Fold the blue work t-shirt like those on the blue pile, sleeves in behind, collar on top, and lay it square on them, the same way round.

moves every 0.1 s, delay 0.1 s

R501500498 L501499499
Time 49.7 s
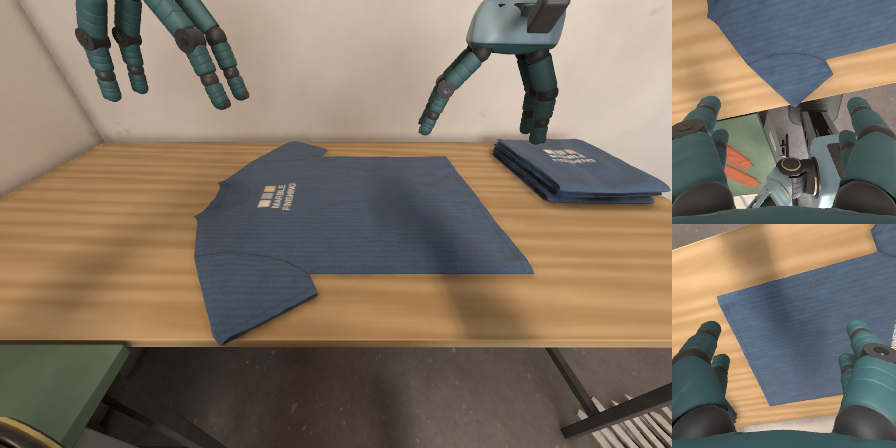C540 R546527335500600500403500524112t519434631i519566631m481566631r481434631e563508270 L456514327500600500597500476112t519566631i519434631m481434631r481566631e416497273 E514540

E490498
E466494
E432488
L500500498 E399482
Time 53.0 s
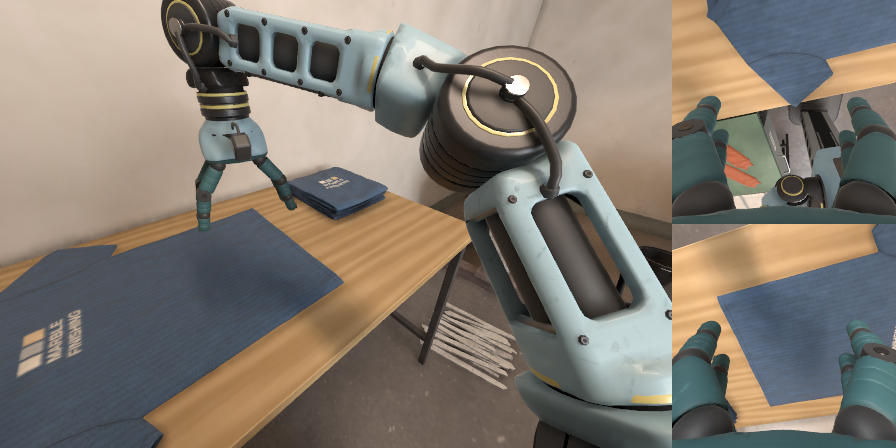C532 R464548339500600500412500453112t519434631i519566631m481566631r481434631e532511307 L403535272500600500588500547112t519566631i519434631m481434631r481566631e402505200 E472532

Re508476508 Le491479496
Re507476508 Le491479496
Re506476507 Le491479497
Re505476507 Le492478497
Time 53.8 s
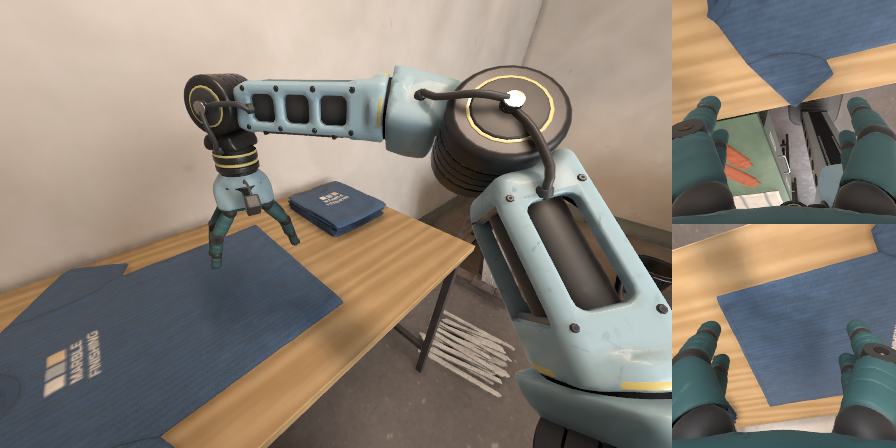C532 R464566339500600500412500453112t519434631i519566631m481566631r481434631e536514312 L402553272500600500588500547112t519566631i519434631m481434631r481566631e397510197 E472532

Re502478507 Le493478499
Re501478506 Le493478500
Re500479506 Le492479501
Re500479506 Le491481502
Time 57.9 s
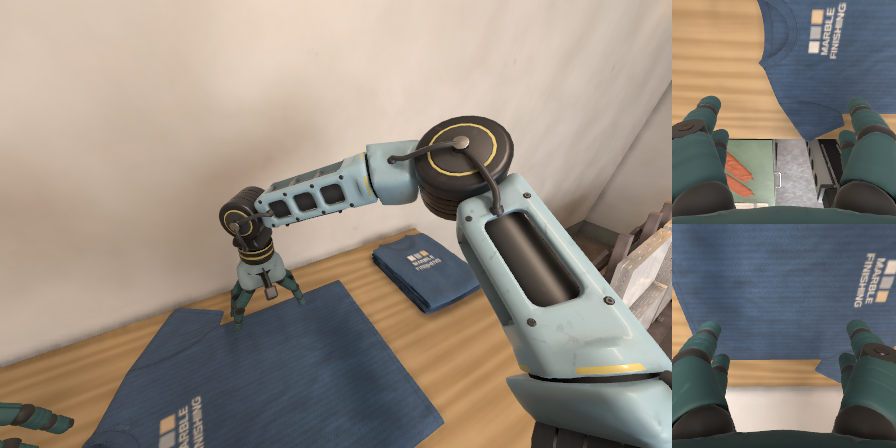C532 R465604338500600500412500453112t519434631i519566631m481566631r481434631e536525318 L403591271500600500588500547112t519566631i519434631m481434631r481566631e386525197 E472532

hold
hold
E505505
E525526
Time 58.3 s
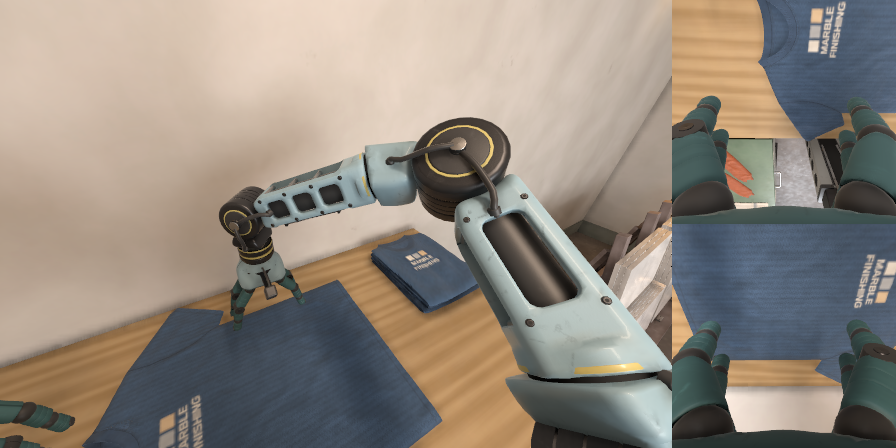C532 R465604339500600500412500453112t519434631i519566631m481566631r481434631e535525319 L403591272500600500588500547112t519566631i519434631m481434631r481566631e386525198 E472532

E554558
E582588
E596603
E589595
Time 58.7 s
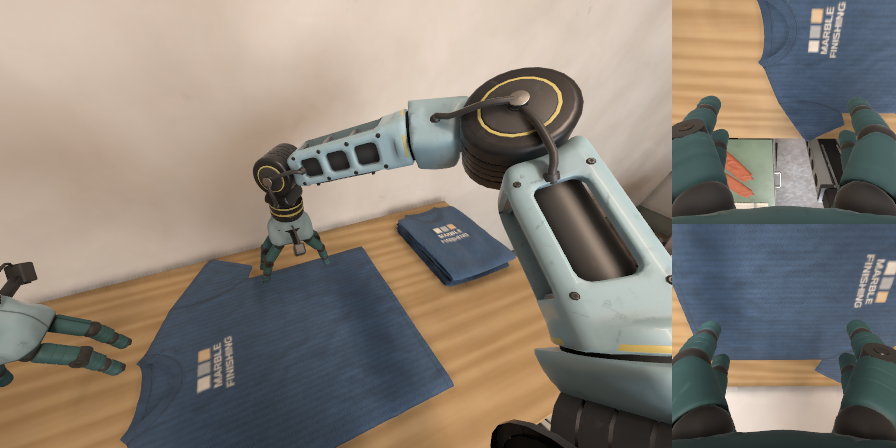C542 R483600344500600500405500468112t519434631i519566631m481566631r481434631e549522313 L411588289500600500595500532112t519566631i519434631m481434631r481566631e382521219 E481542

E563567
hold
hold
hold
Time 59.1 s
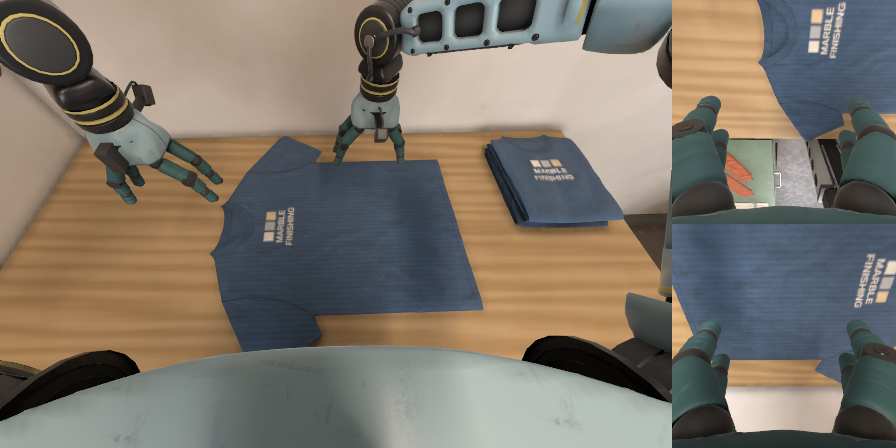C561 R518595348500600500400500499112t519434631i519566631m481566631r481434631e572516299 L433582317500600500600500502112t519566631i519434631m481434631r481566631e384515259 E499561

hold
hold
hold
R507501494500497500500t500502500i500498500m500498500r500502500 L501503497500503500500t500498500i500502500m500502500r500498500
R514502490500495500500t500505502i500492503m500492503r500508503 L501507496500505500500t500494502i500509503m500509503r500491503e496508503
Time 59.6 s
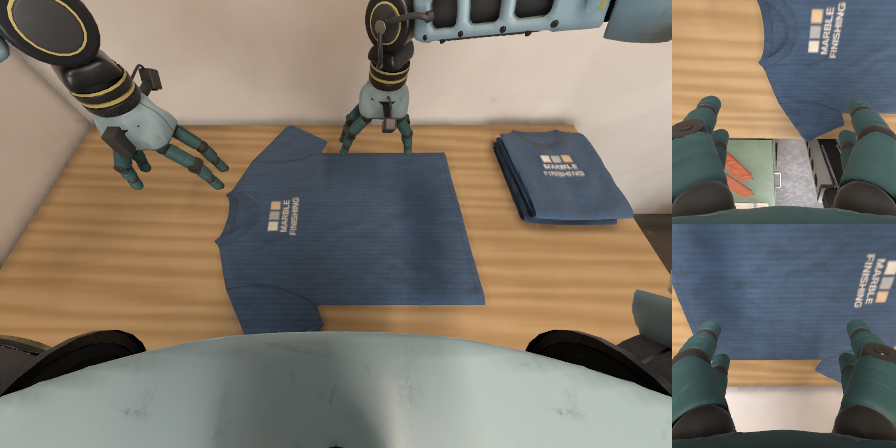C562 R520595348500600500400500500112t519434631i519566631m481566631r481434631e573516298 L434582318500600500600500500112t519566631i519434631m481434631r481566631e384515261 E500562

R522504485500492500500t500503500i500497500m500497500r500503500 L501512494500508500500t500496500i500504500m500504500r500496500e494512503
R526505482500490500500t500509502i500486503m500486503r500514503e528502491 L502514494500510500500t500491503i500514504m500514504r500486504e493515504
R530507479500488500500t500502499i500499499m500499499r500501499e534506490 L502517493500512500500t500498499i500501499m500501499r500499499e493518504
R532509478500486500500t500506501i500490502m500490502r500510502e540513489 L502519493500514500500t500492501i500512502m500512502r500488502e492521504
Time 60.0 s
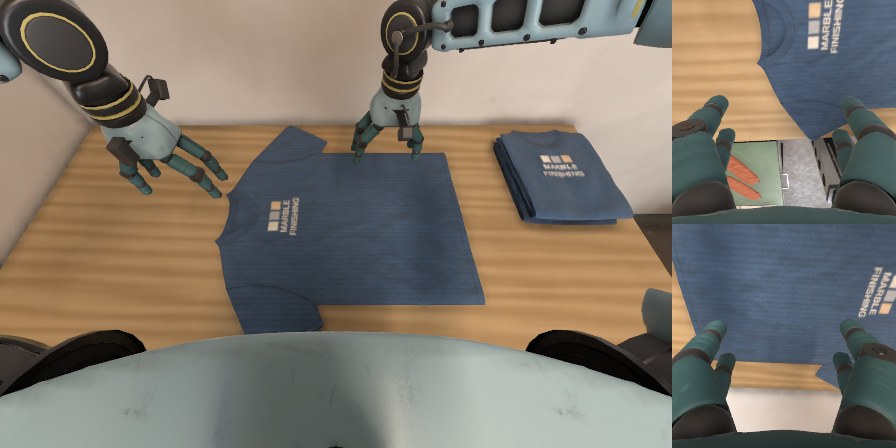C562 R526596344500600500400500492100t519441633i519557633m481557633r481443633e578515296 L434585317500600500600500492100t519559633i519443633m481443633r481557633e383518262 E500562

R535510476500485500500t500517502i500474502m500474502r500526502e541513487 L501521493500515500500t500501498i500497497m500497497r500503497e491523504
R537511475500484500500t500502499i500501498m500501498r500499498e542516485 L501523492500516500500t500495501i500508501m500508501r500492501e491524504
R538512473500483500500i500505497m500505497r500495497e543518482 L501524491500517500500t500483501i500526500m500526500r500474500e492524503
R539513473500481500500t500500499i500501499m500501499r500499499e544523480 L501526491501519500500t500498499i500499499m500499499r500501499e494523503
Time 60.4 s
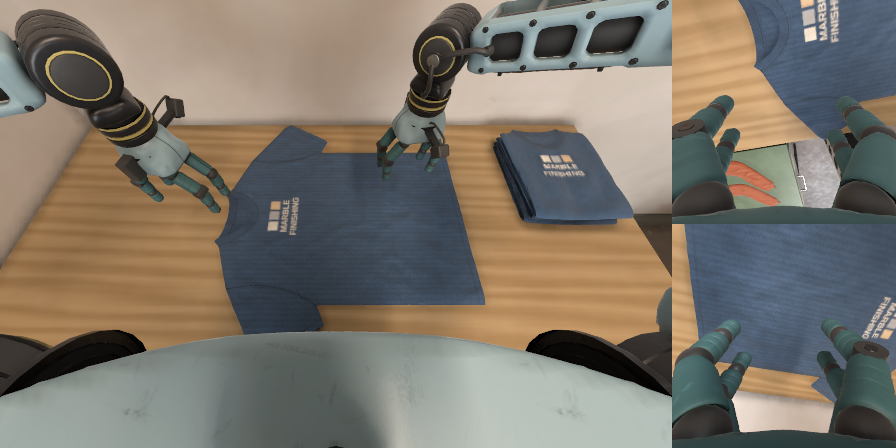C562 R536599337500600500403500477080t519450633i519546634m481546634r481454634e591518292 L434592315500600500597500476092t519555632i519447633m481447633r481553633e380525263 E500562

R540515472500480500500t500499499i500504498m500504498r500496498e542524477 L501527491501520500500t500494500i500509500m500509500r500491500e494523502
R541517472499479499500t500508501i500489501m500489501r500511501e541527475 L501528491501521500500t500506498i500489497m500489497r500511497e495522502
R541519472499479499500t500499499i500503498m500503498r500497498e540531472 L501530491500522500500t500500499i500500498m500500498r500500498e495521502
R540520472499478499500t500507500i500491500m500491500r500509500e538532470 L501531491500522500500t500502499i500495498m500495498r500505498e496521502
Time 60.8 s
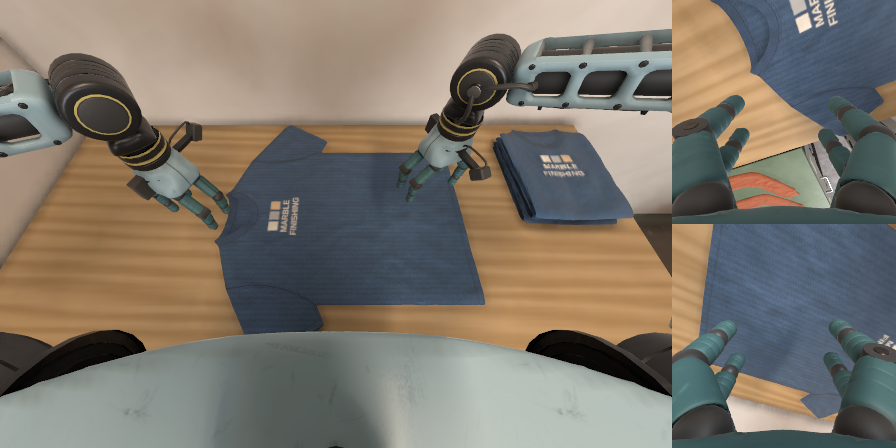C562 R548604329500600500410500457082t519450632i519548633m481548633r481452633e604525285 L434600313500600500590500457079t519549632i519454633m481454633r481546633e378532263 E500562

R539521473500477500500t500499499i500503498m500503498r500497498e534531467 L501532492500523500500t500494500i500508500m500508500r500492500e497520504
R538522474500476500500t500508500i500488500m500488500r500512500e531531465 L501532491500523500500t500498499i500499499m500499499r500501499e497519503
R537524475500476499500t500499499i500502499m500502499r500498499e527529465 L500533492500524500500t500495500i500508500m500508500r500492500e497518502
R535525475500476499500t500508500i500489500m500489500r500511500e523528465 L500533492501524500500t500500499i500498499m500498499r500502499e499518502
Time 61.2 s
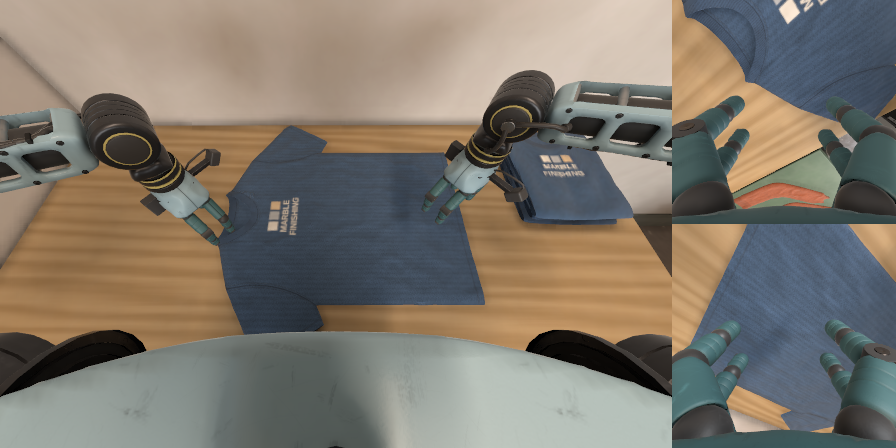C562 R560610322499600500423500437073t519454632i519543632m481543632r481457632e615535275 L435610311500600500577500436075t519546631i519455632m481455632r481545632e377538264 E500562

R533526477500476499500t500499499i500504499m500504499r500496499 L500533493501525500500e499518502
R530527478500476499500i500502499m500502499r500498499 L500533493500525500500t500499500i500500499m500500499r500500499e500517504
R528528480500476500500t500499499i500504499m500504499r500496499e512521471 L501533494500525500500t500498500i500500499m500500499r500500499e499516505
R526529482500476500500t500501500e510520473 L500532494500524500500i500501500m500501500r500499500e500515505
